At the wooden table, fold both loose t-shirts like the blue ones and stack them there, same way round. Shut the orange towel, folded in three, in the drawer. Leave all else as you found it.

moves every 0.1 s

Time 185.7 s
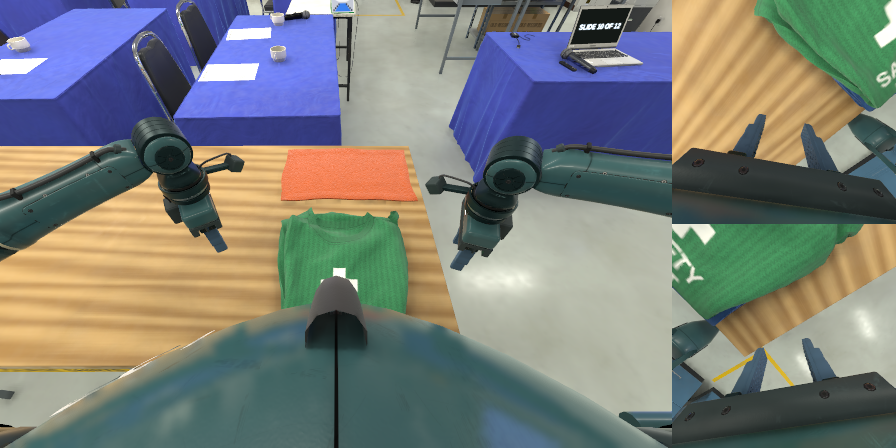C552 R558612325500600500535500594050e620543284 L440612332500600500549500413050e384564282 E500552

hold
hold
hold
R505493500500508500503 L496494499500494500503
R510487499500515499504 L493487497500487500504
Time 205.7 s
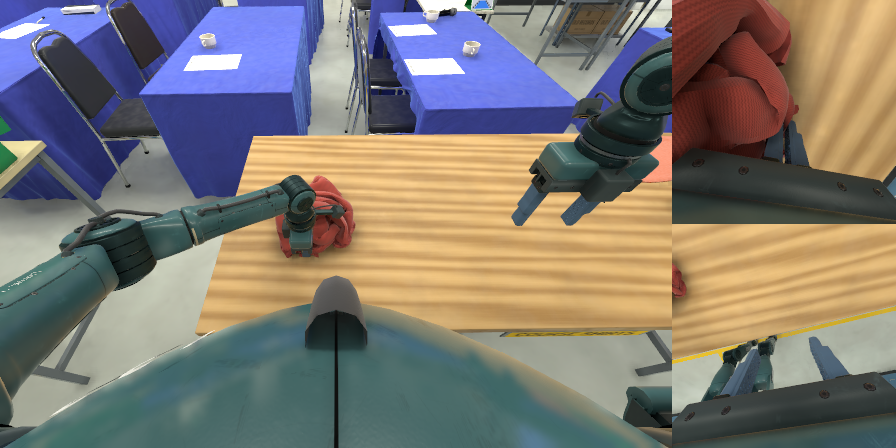C552 R580582322500600500600500499068e630534266 L480652348500600501501501400005e423578302 E500552

L500504499
hold
hold
hold
hold
L500503499
hold
L500504499
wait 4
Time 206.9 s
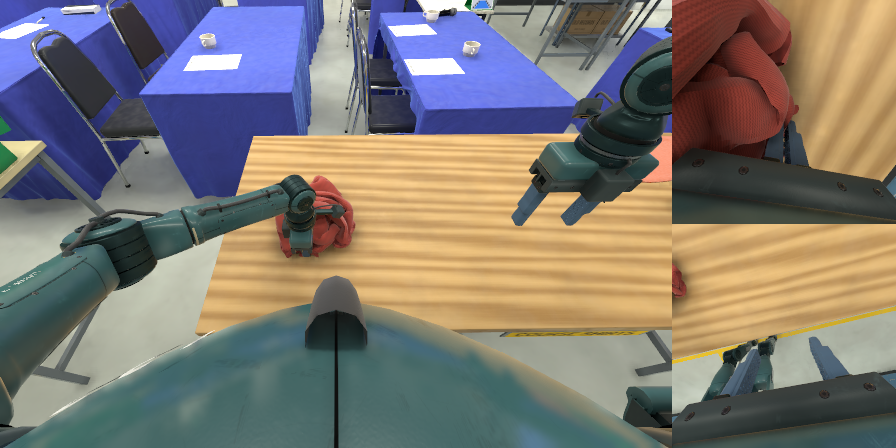C552 R580582322500600500600500499068e630534266 L480652348500600500501500400004e423578302 E500552

L500484500
L500468500
L500460501
L500460500
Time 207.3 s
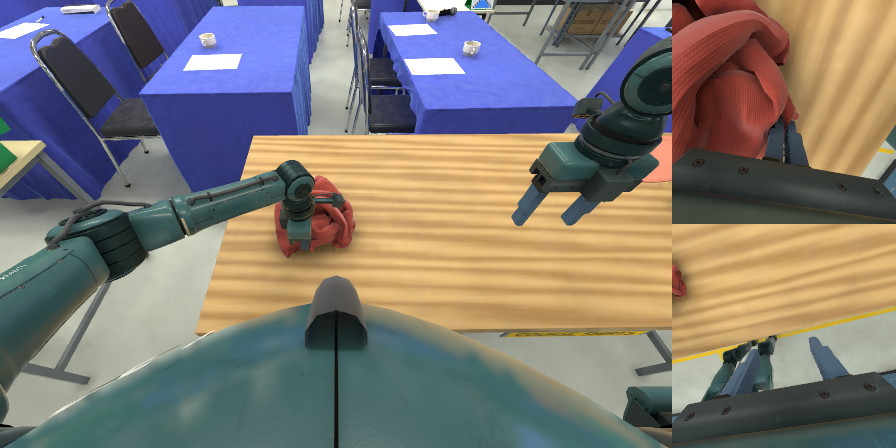C552 R580582322500600500600500499068e630534266 L480641348500600500501500400004e420574303 E500552

L501459502502500500500
L501460503505500501500
L501460505507500501500
L501460507507500500500
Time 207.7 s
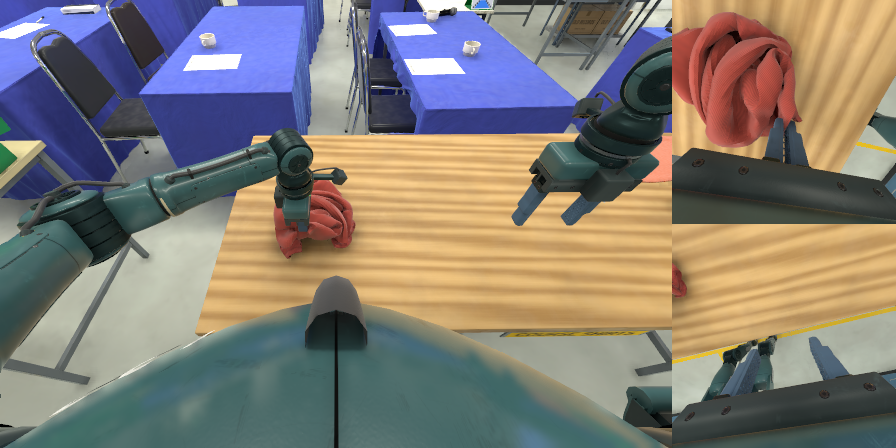C552 R580582322500600500600500499068e630534266 L481623349500600507501507400004e417568306 E500552

L501460508507500500500
L501461509507500500500e496480507
L501461511507500500500
L501461512508500500500
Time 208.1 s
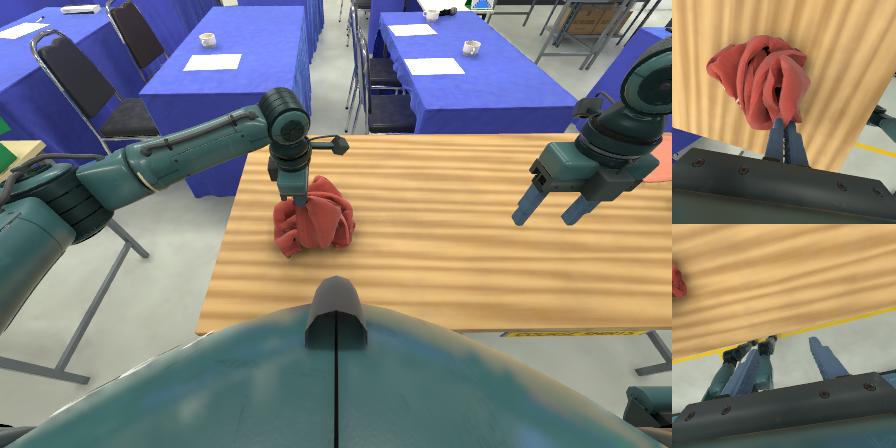C552 R580582322500600500600500499068e630534266 L481608353500599516502516401004e415559308 E500552

L502460512508500500500
L502460512507500501500
L502461513507500501500
L502461513508500500500
